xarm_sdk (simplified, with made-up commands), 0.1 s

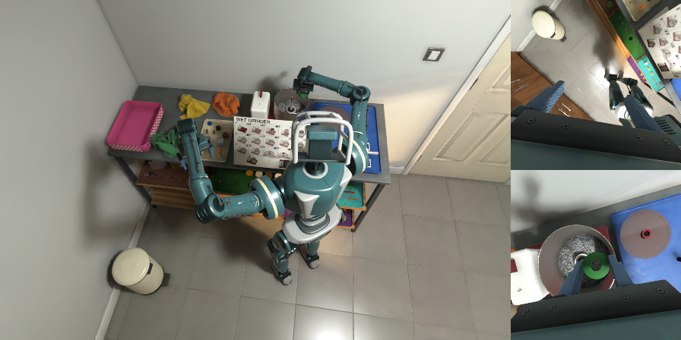R 603 -342 265, 29 -23 -93, -62 -78 0, 47. L 294 393 518, 0 0 -100, 0 -100 0, 110. Base. Camera -458 485 1578, 48 -22 -85, -48 -88 -4
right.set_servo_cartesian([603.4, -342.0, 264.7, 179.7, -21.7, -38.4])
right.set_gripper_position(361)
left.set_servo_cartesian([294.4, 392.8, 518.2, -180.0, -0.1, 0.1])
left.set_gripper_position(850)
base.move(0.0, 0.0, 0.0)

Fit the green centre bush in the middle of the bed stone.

right.set_servo_cartesian([632.7, -308.0, 270.7, 179.8, -22.2, -30.4])
right.set_gripper_position(284)
left.set_servo_cartesian([294.5, 393.0, 518.3, -180.0, -0.1, 0.1])
base.move(0.1, 0.2, 0.0)
